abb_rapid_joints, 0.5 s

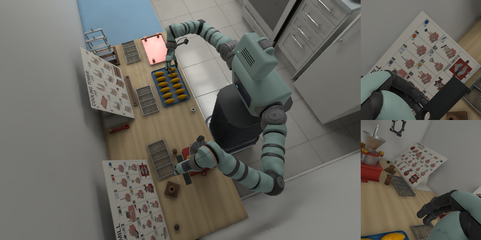R joints 21 79 20 119 137 -80 23, 439 -273 181, -5 42 -91, 75 62 24, 59, tips 12 3 105, 18 74 105, 3 74 105. L joints 95 78 -44 96 113 -109 75, 591 292 266, 0 1 -100, -100 -1 0, 19, tips 13 -22 104, 18 -54 105, 4 -55 105. Torso joints 147. Base. Camera 618 393 1047, -11 -37 -92, -94 35 -3
T_ROB_R: MoveAbsJ [20.8,78.8,20.3,119.2,137.2,-80.1,23.0], vmax, fine, tool0;
T_ROB_R: g_MoveTo 58.5;
T_ROB_R: Set_thumb [12.2,3.3,104.6];
T_ROB_R: Set_index [17.8,74.5,105.5];
T_ROB_R: Set_middle [3.5,74.4,105.3];
T_ROB_L: MoveAbsJ [95.1,77.9,-44.1,96.4,113.0,-109.2,75.5], vmax, fine, tool0;
T_ROB_L: g_MoveTo 19.3;
T_ROB_L: Set_thumb [13.1,-22.5,104.3];
T_ROB_L: Set_index [17.8,-54.2,105.1];
T_ROB_L: Set_middle [3.9,-54.6,105.1];
Set_torso [147.4];
Set_base [0.0,0.0,0.0];

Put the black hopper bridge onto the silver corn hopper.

T_ROB_R: Set_thumb [12.3,3.1,104.6];
T_ROB_R: Set_index [17.8,75.0,105.5];
T_ROB_R: Set_middle [3.5,74.6,105.3];
T_ROB_L: MoveAbsJ [101.5,84.1,-46.4,112.2,123.7,-114.3,90.7], vmax, fine, tool0;
T_ROB_L: g_MoveTo 4.7;
T_ROB_L: Set_thumb [14.1,-35.8,100.9];
T_ROB_L: Set_index [16.9,-45.7,102.2];
T_ROB_L: Set_middle [4.0,-49.4,103.3];
